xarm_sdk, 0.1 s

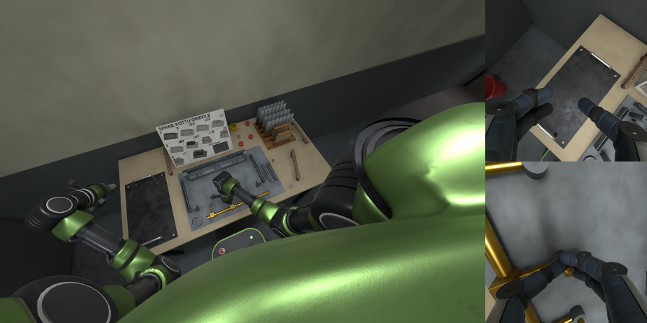R 396 -51 46, 29 -4 -96, 95 -14 30, 0, tips 0 -9 143, 12 2 142, -12 12 146. L 481 415 356, 32 30 -90, 57 -82 -6, 30, tips 0 24 146, 12 -23 147, -12 -23 147. Base. Camera 92 -22 1003, 44 -19 -88, -39 -92 0
right.set_servo_cartesian([396.0, -51.3, 46.2, 162.8, 0.1, 81.6])
right.set_gripper_position(0)
right.move_thumb(0.0, -9.1, 143.5)
right.move_index(11.5, 1.6, 142.2)
right.move_middle(-11.5, 12.2, 146.5)
left.set_servo_cartesian([481.5, 415.0, 355.8, -175.9, -25.7, 33.3])
left.set_gripper_position(202)
left.move_thumb(0.0, 23.8, 145.5)
left.move_index(11.5, -23.3, 146.7)
left.move_middle(-11.5, -23.3, 146.7)
base.move(0.0, 0.0, 0.0)

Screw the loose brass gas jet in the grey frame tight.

right.set_servo_cartesian([400.5, -54.6, 47.8, 163.4, 0.0, 47.1])
right.move_thumb(0.0, 2.5, 138.3)
right.move_index(11.5, 0.5, 141.6)
right.move_middle(-11.5, -2.0, 139.8)
left.set_servo_cartesian([481.4, 414.5, 355.9, -175.7, -25.7, 33.2])
left.move_thumb(0.0, 23.9, 145.2)
left.move_index(11.5, -23.3, 146.2)
left.move_middle(-11.5, -23.3, 146.2)
base.move(0.1, -0.2, 0.0)
